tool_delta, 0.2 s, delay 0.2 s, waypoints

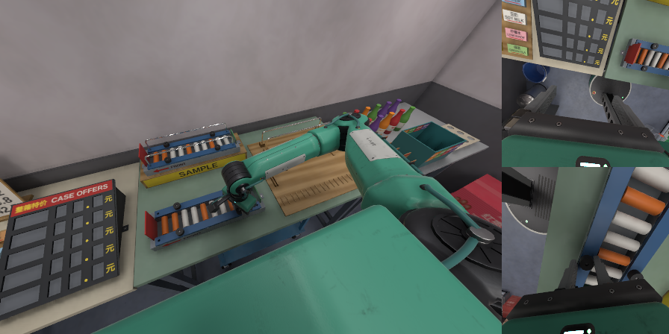R -38 581 277, 0 100 1, -77 -1 63, 32. L -494 303 45, 0 100 0, 93 0 38, 110. Base. Head -22 50. Camera 1476, 0 77 64, 100 0 0

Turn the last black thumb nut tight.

R500500500500500395500 L500500500500500500500 B500500500 E500500
